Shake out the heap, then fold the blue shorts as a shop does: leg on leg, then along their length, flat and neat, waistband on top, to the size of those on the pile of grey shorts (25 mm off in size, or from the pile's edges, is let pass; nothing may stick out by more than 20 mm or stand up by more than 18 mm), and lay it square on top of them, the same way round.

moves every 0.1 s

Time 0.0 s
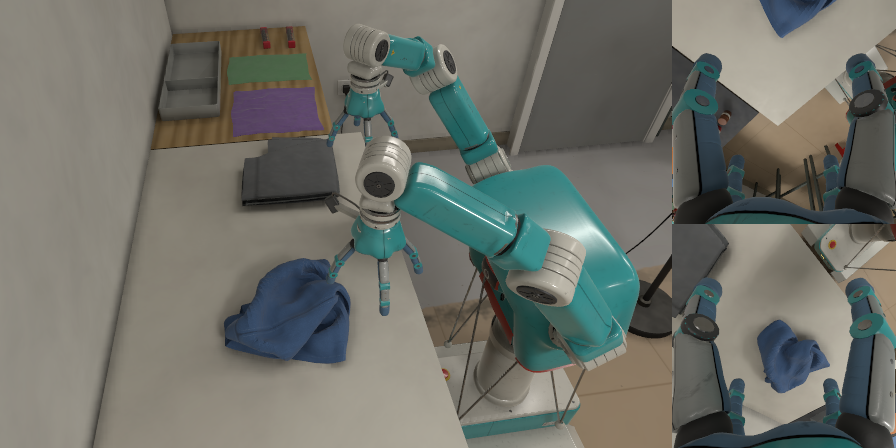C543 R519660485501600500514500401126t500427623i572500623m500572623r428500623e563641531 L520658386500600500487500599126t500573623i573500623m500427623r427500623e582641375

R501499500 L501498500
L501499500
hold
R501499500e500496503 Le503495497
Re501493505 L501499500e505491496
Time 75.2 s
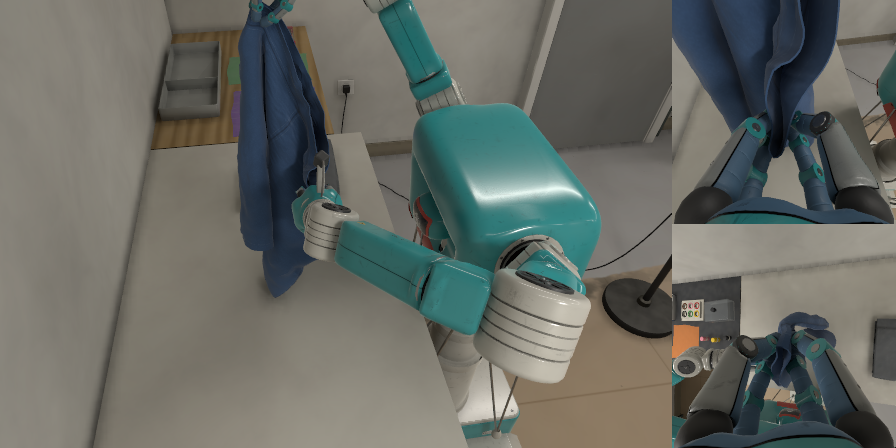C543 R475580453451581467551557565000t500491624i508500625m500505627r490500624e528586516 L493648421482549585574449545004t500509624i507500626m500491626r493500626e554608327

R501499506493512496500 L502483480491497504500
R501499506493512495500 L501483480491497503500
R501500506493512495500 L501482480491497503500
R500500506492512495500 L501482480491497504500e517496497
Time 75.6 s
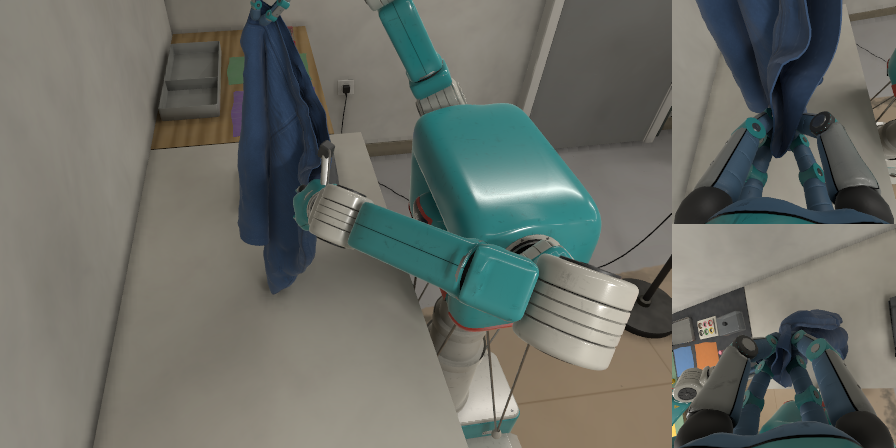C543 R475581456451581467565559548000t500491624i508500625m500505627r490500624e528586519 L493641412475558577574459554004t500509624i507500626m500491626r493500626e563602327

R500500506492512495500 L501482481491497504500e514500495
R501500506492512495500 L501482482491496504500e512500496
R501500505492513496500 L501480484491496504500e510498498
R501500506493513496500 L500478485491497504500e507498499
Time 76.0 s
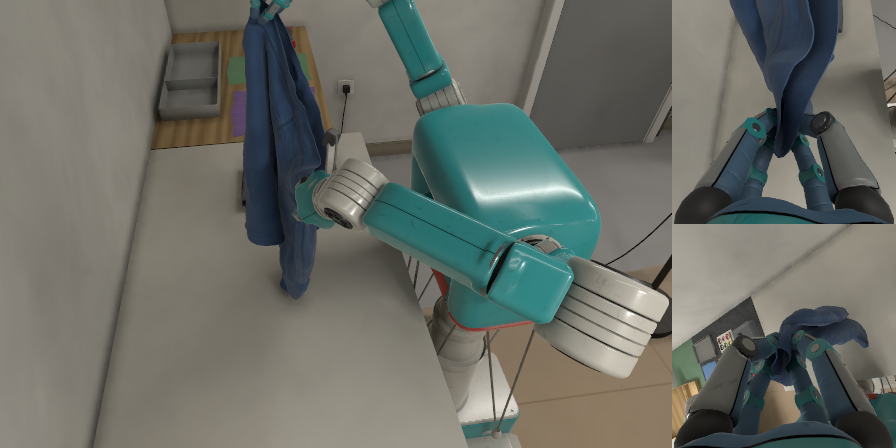C543 R474582458450580467576559527000t500491624i508500625m500505627r490500624e529586522 L493634404467566568572472563004t500509624i507500626m500491626r493500626e568602326

R501501505493512495500 L499477486491497503500e504498501
R501502504492512495500 L498477487491497503500e503498502
R501502504492513495500 L498476489491497504500e501497503
R502502504492513496500 L498475490491497504500e500496503
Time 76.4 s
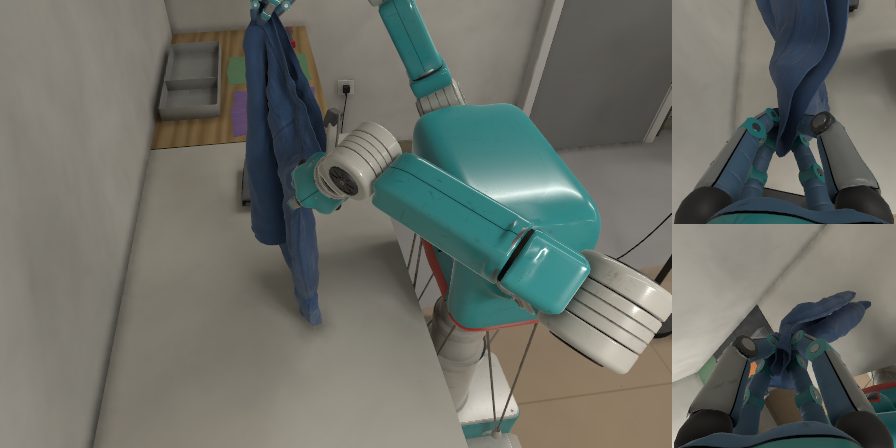C543 R474583460450580467584554506000t500491624i508500625m500505627r490500624e529586525 L492625398461573557570484569004t500509624i507500626m500491626r493500626e570601326

R502502504493512496500 L498475489492497504500e498496504
R501503504493512495500 L498476489492497503500e497497504
R500503504493512495500 L498476489492497503500e496497505
R501503504493511496500 L497476490491497504500e495496506
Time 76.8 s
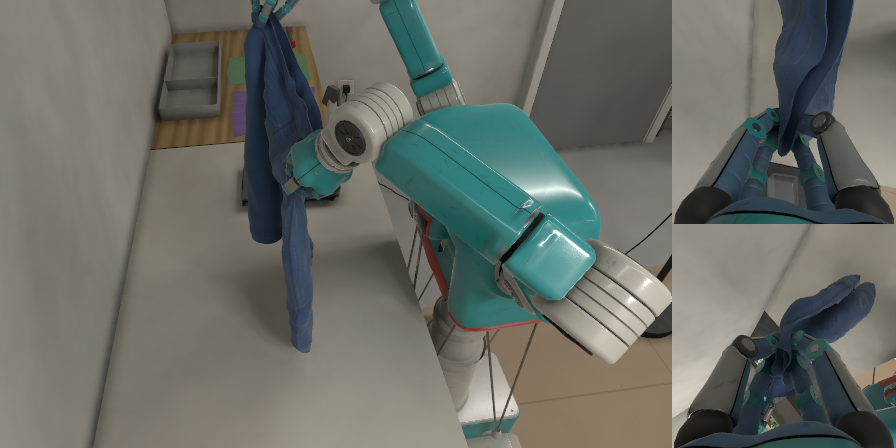C543 R474585462450580468586548485000t500491624i508500625m500505627r490500624e530586528 L490615393455577546568496574004t500509624i507500626m500491626r493500626e569599328

R502503504493511496500 L498476490491497504500e494495507
R502503504493511496500 L498476491492497503500e495494508
R501502503493511496500 L498476491493497503500e495494509
R501502502493511496500 L498476492493497504500e494494509
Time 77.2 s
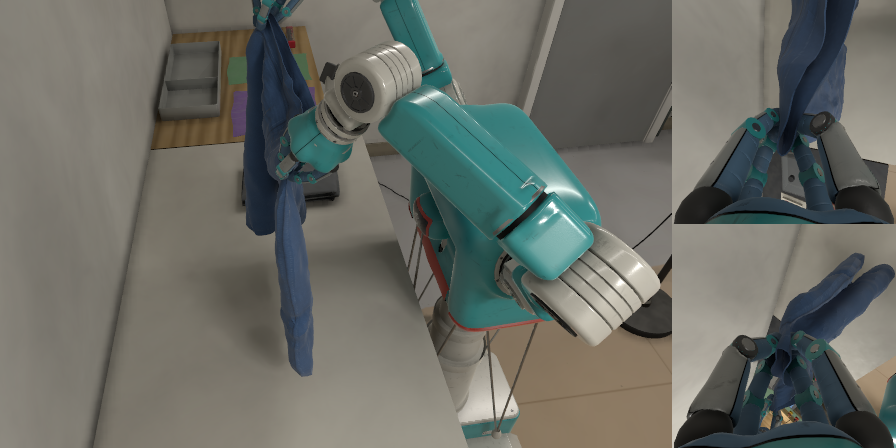C543 R474587463449580468585541466000t500491624i508500625m500505627r490500624e531586531 L489605388450579534564508576004t500509624i507500626m500491626r493500626e566597332

R502503503493510496500 L498477492493498504500
R502503503494510496500 L497478493493498503500
R502502503494510496500 L497478494493497503500
R502502502494509496500 L498478494493497503500
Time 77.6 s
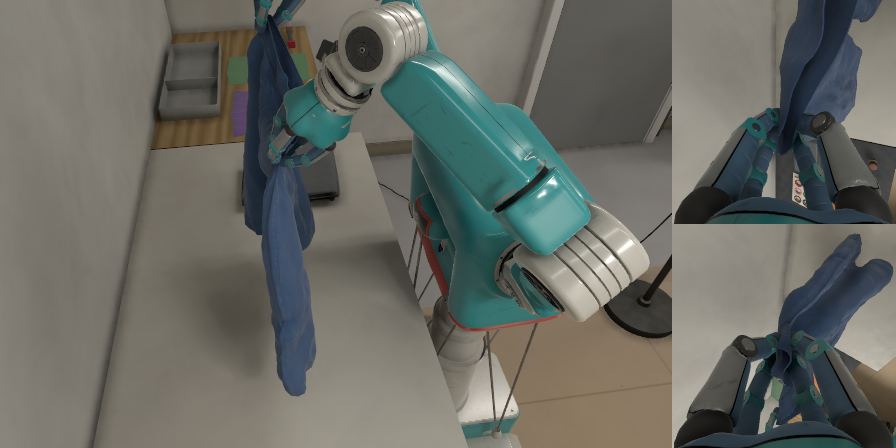C543 R475589464449580468581532451000t500491624i508500625m500505627r491500624e532587533 L487596385445580524561518577004t500509624i507500626m500491626r493500626e565594336

R501502503494509496500 L498479494493498503500e493495510
R501502503495508497500 L498481495494498503500
R501501501497505498500 L499488496
hold
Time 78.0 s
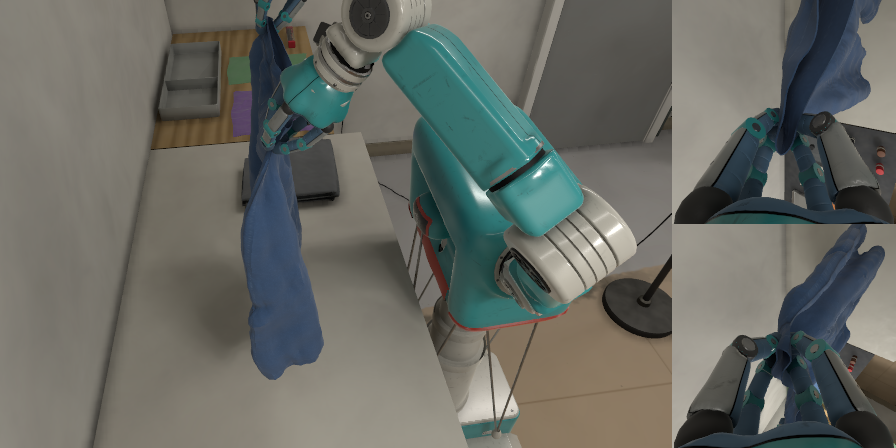C543 R475590465449580468577525441000t500491624i508500625m500505627r491500624e532587535 L486590383442580517558525577004t500508624i507500626m500491626r493500626e563592340

L501498500
hold
hold
hold
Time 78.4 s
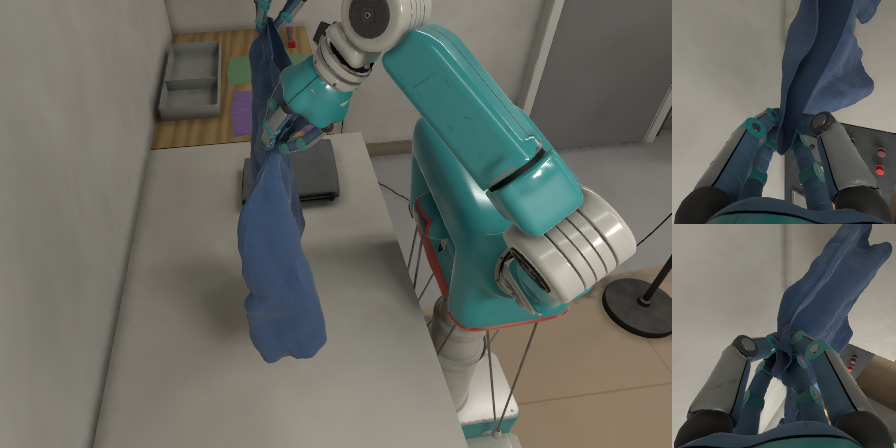C543 R475590465449580468577525441000t500491624i508500625m500505627r490500624e532587535 L486590383442580517558525577004t500508624i507500626m500491626r493500626e562592340

hold
L502499500499500500500
hold
L501498500
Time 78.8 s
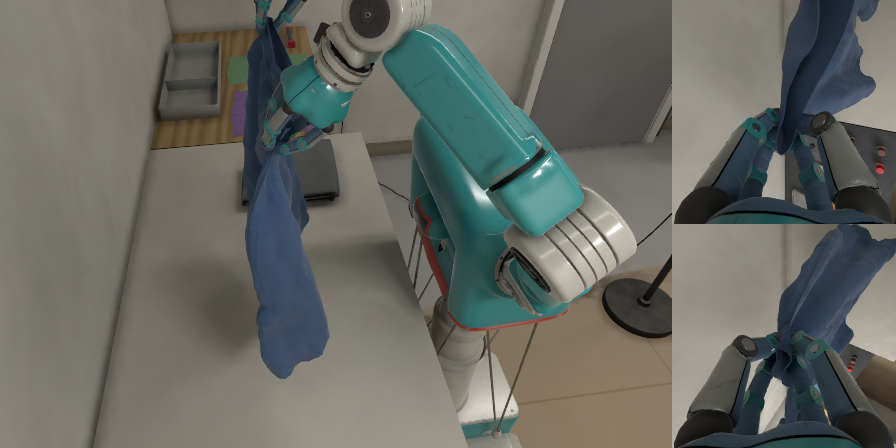C543 R475590465449580468577525441000t500491624i508500625m500505627r490500624e532587535 L486590383442580517558526577004t500508624i507500626m500491626r493500626e562592340

hold
hold
hold
hold
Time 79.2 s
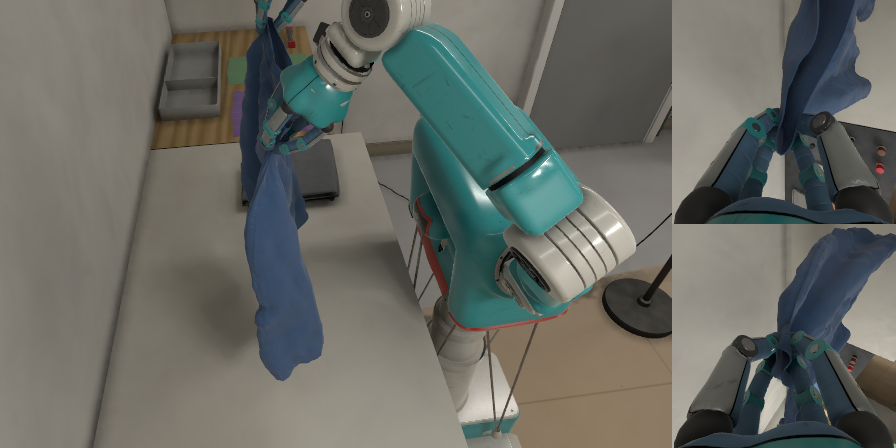C543 R475590465449580468577525441000t500491624i508500625m500505627r490500624e532587535 L486590383442580517558526577004t500508624i507500626m500491626r493500626e562592340

hold
hold
hold
hold
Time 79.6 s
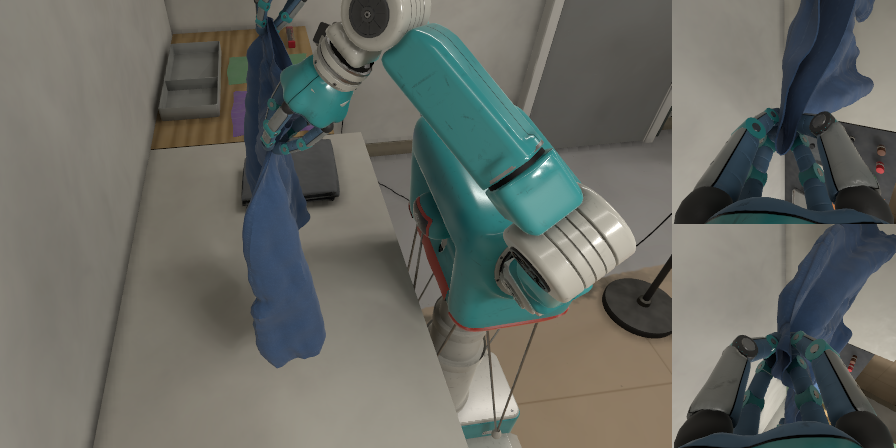C543 R475590465449580468577525441000t500491624i508500625m500505627r490500624e532587535 L486590383442580517558526577004t500508624i507500626m500491626r493500626e562592340

hold
hold
hold
hold
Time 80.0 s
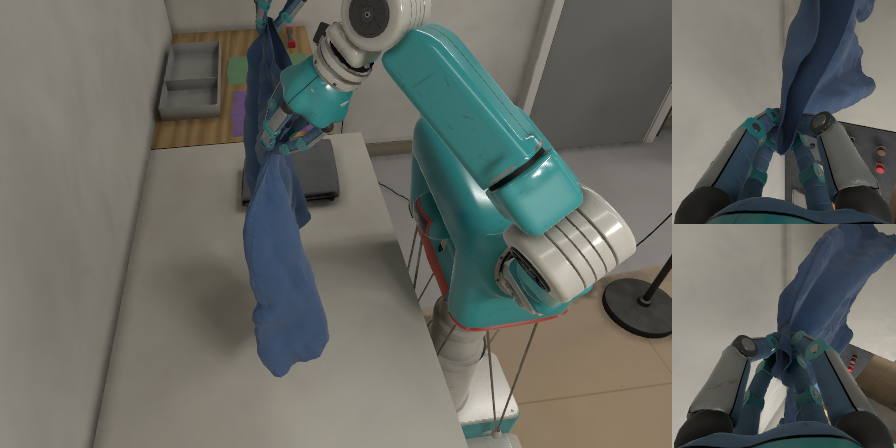C543 R475590465449580468577525441000t500491624i508500625m500505627r490500624e532587535 L486590383442580517558526577004t500508624i507500626m500491626r493500626e562592340

hold
hold
hold
hold
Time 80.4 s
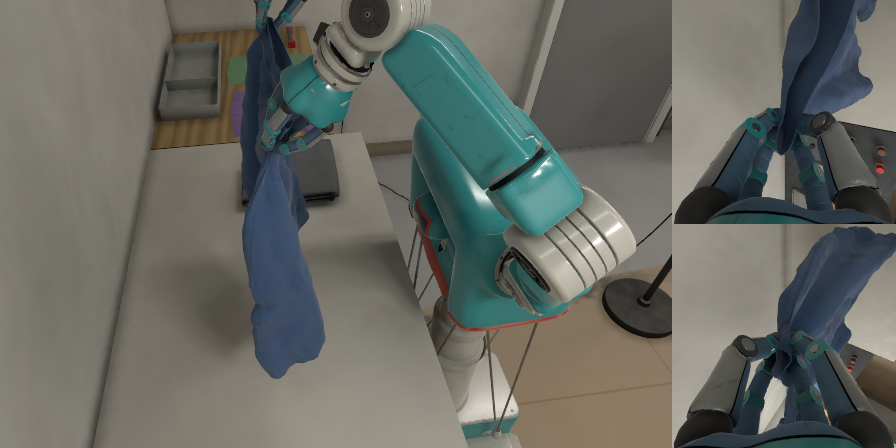C543 R475590465449580468577525441000t500491624i508500625m500505627r490500624e532587535 L486590383442580517558526577004t500508624i507500626m500491626r493500626e562592340

hold
hold
hold
hold
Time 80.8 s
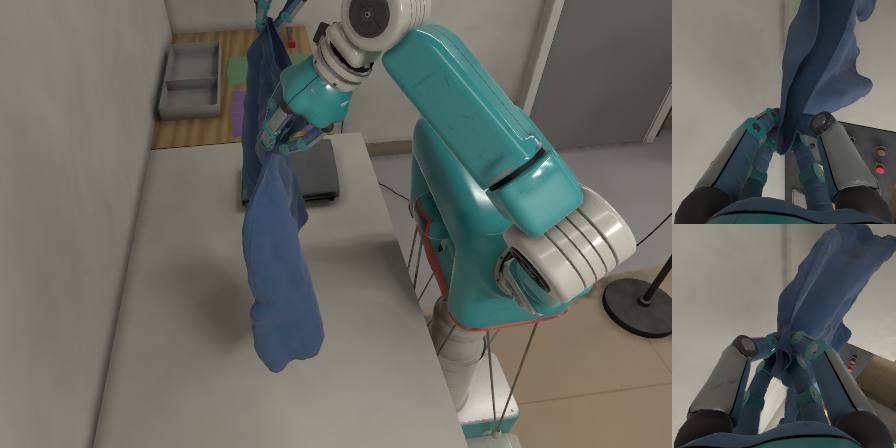C543 R475590465449580468577525441000t500491624i508500625m500505627r490500624e532587535 L486590383442580517558526577004t500508624i507500626m500491626r493500626e562592340

hold
hold
hold
hold
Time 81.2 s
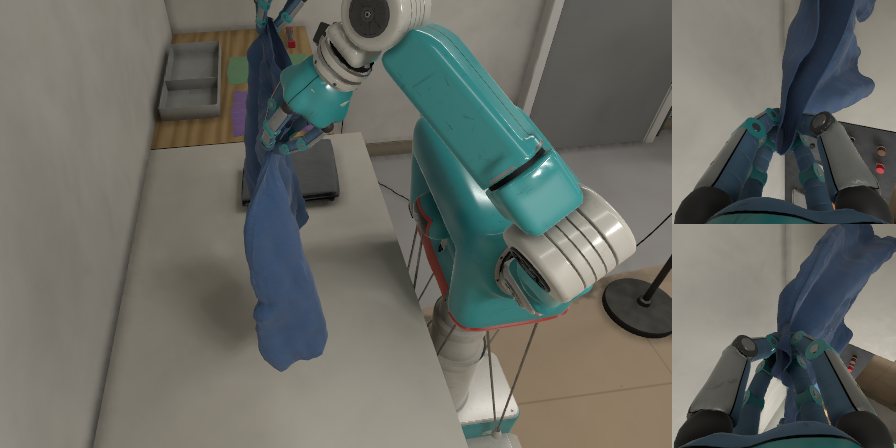C543 R475590465449580468577525441000t500491624i508500625m500505627r490500624e532587535 L486590383442580517558526577004t500508624i507500626m500491626r493500626e562592340

hold
hold
hold
hold
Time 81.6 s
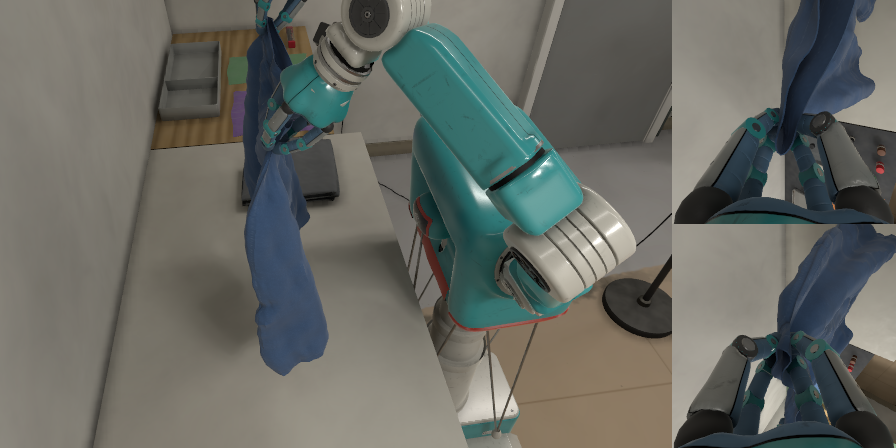C543 R475590465449580468577525441000t500491624i508500625m500505627r490500624e532587535 L486590383442580517558526577004t500508624i507500626m500491626r493500626e562592340

hold
hold
hold
hold
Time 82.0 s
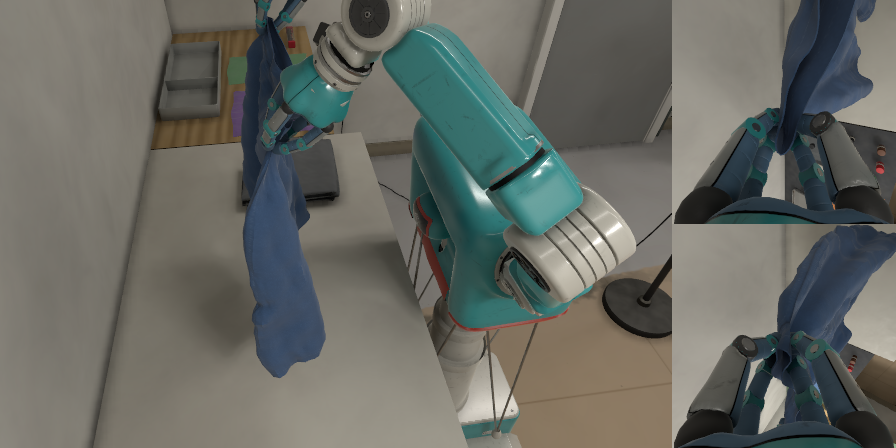C543 R475590465449580468577525441000t500491624i508500625m500505627r490500624e532587535 L486590383442580517558526577004t500508624i507500626m500491626r493500626e562592340

hold
hold
hold
hold
hold
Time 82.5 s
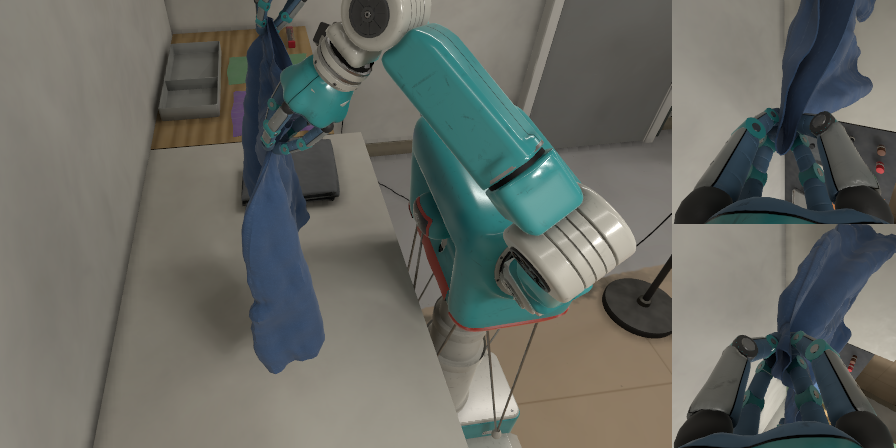C543 R475590465449580468577525441000t500491624i508500625m500505627r490500624e532587535 L486590383442580517558526577004t500508624i507500626m500491626r493500626e562592340

hold
hold
hold
hold
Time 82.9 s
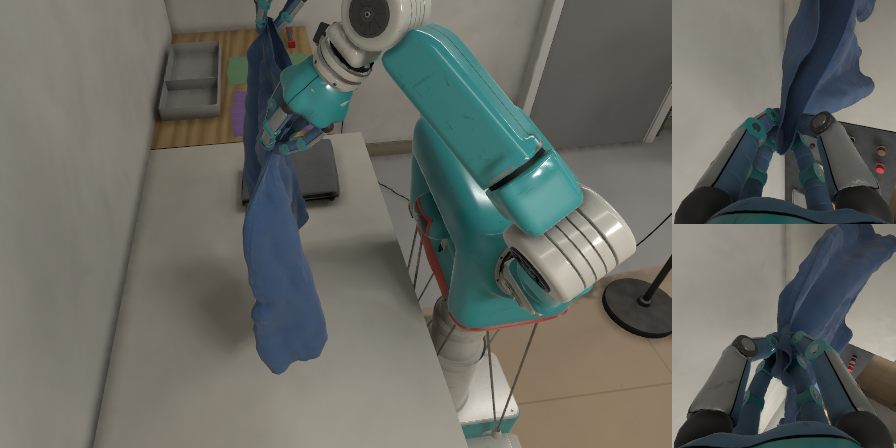C543 R475590465449580468577525441000t500491624i508500625m500505627r490500624e532587535 L486590383442580517558526577004t500508624i507500626m500491626r493500626e562592340

hold
hold
hold
hold
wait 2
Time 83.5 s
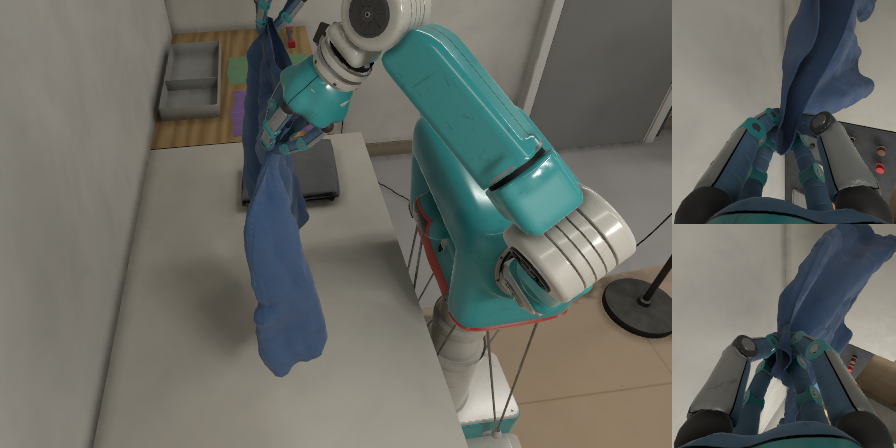C543 R475590465449580468577525441000t500491624i508500625m500505627r490500624e532587535 L486590383442580517558526577004t500508624i507500626m500491626r493500626e562592340

hold
hold
hold
hold
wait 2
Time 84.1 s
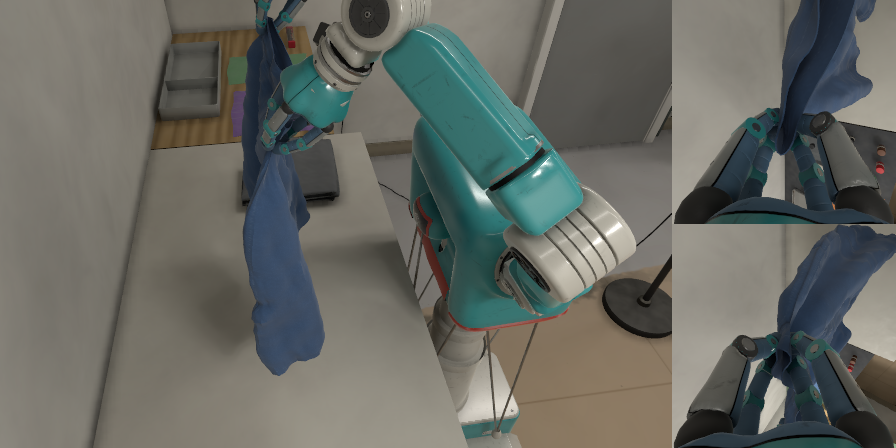C543 R475590465449580468577525441000t500491624i508500625m500505627r490500624e532587535 L486590383442580517558526577004t500508624i507500626m500491626r493500626e562592340

hold
R492501516499500506500 L493501511500500506500
R482504529498500511500 L484504520499500511500
R478505525498500513500 L480505517498500513500
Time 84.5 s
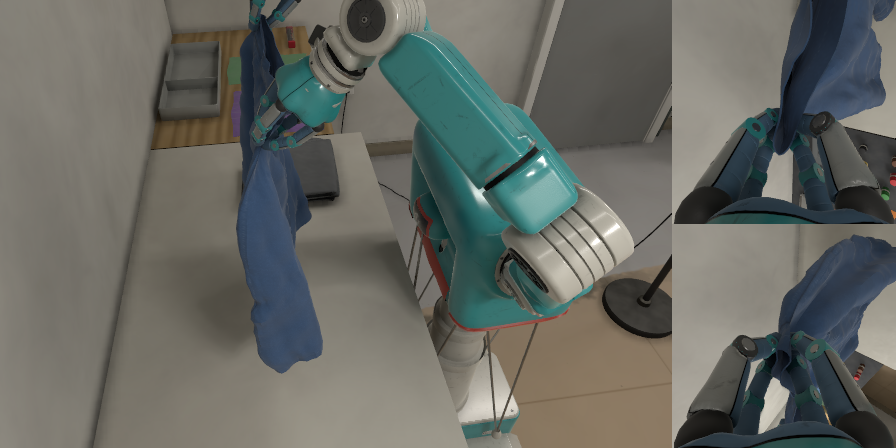C543 R469591472441574467574532441000t500491624i508500625m500505627r491500624e532589542 L481592388435574516555532577004t500508624i507500626m500491626r493500626e562592341

R476502508498500513500 L477502505498500514500
R467485493498500514500e495500493 L467486492498500514500
R460471491499501513500 L459471491498500513500
R472476497499501508500 L471476498499500508500
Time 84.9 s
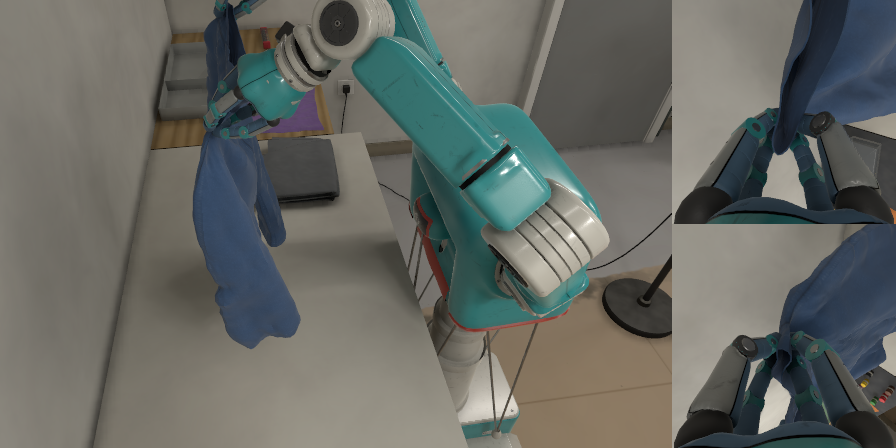C543 R454585471429561466567544440000t500491624i508500625m500505627r491500624e530590540 L466585387422561514548544576004t500508624i507500626m500491626r493500626e557592343

R493495501499500502500 L493494501m500540458
R522522502500500497500 L522522502501500498500
R541547505501500494500 L542547504501500494500e527509469
R544554507501500493500 L545554505501500492500e527511470
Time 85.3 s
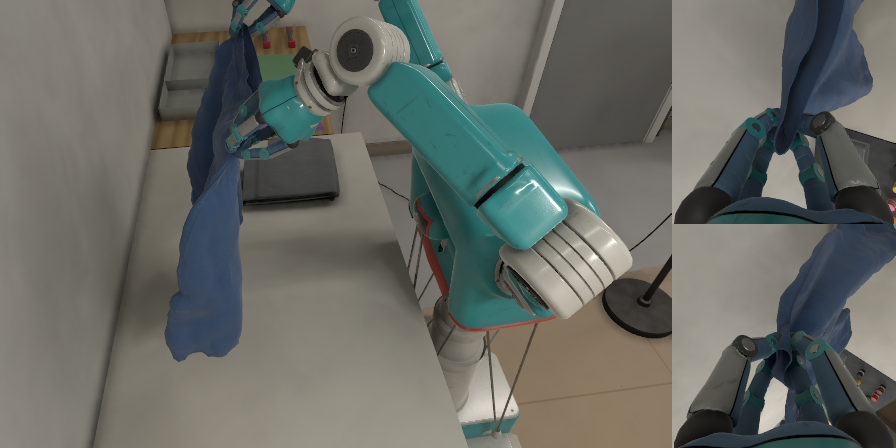C543 R464598472432565466569541440000t500491624i508500625m500505627r491500624e532591546 L476598388425565515550541576004t500508624i507500626m500491626r493500626e561594338

R527534505501500495500 L528534504
R505505501500500498500 L505505501
R479469496499500503500e487499484 L478470497499500503500
R461444495499500507500e481494467 L460444495499500507500
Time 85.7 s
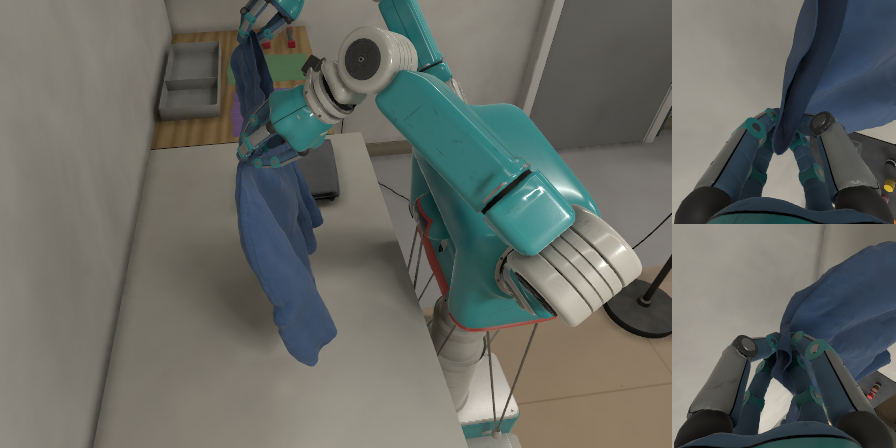C543 R462595472432564465569541440000t500491624i508500625m500505627r491500624e532593549 L474595388425564514550541576004t500508624i507500626m500491626r493500626e563595336

R460445495499500508500 L459444495499500508500
R478468497 L478469496499500505500
R503499500500500501500 L503499499500500501500
R528532504501500496500 L529531504501500497500
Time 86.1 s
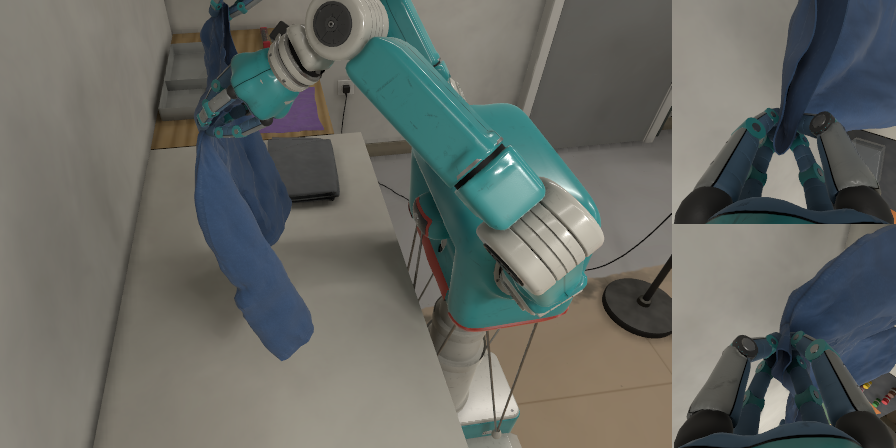C543 R456587471429562465567544440000t500491624i508500625m500505627r491500624e528591540 L468587387423562514549543576004t500508624i507500626m500491626r493500626e556592344

R544555507501500492500 L545554506501500493500e528511467
R539549506501500493500 L540549505501500493500
R521523503 L521524503
R494490499500500501500 L494491499500500500500
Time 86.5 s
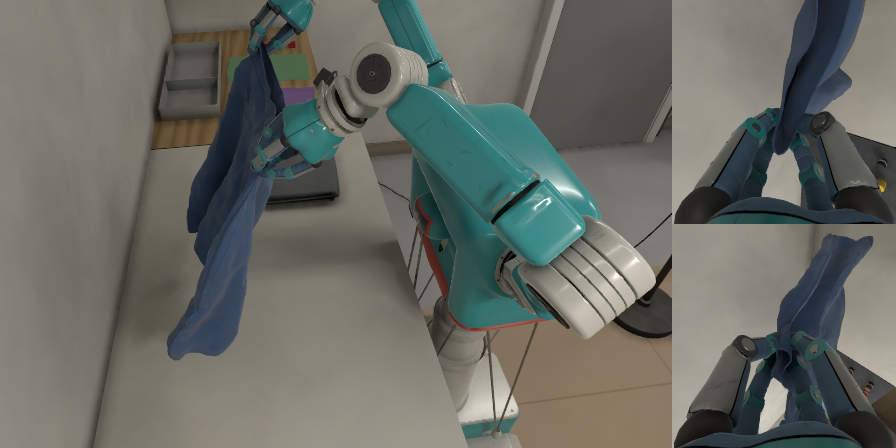C543 R468603473434567466570539441000t500491624i508500625m500505627r491500624e532594552 L480603389427567515551539576004t500508624i507500626m500491626r493500626e565596333

R470458496499500505500 L469458495499500505500
R457439494498500508500 L456439494498500508500
R467453496499500506500e492491467 L467452496499500507500t500469475e480489529
R487480499500500503500 L487480498
